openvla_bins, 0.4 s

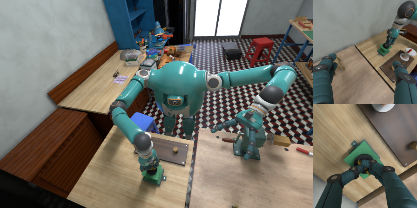R -28 324 732, 12 72 68, 83 -45 33, 0, tips 0 -9 142, 12 -1 143, -12 13 148. L 290 152 562, -60 79 12, -55 -52 65, 126, tips 0 75 146, 12 -74 147, -12 -74 147. Base. Camera 830, -12 -72 -68

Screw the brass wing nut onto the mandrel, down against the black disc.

128 128 128 121 84 87 0 128 112 135 128 136 131 128 154 142 128 128 128 128 128 128 255 128 128 128 128 128 128 128 128 128 128 128 128
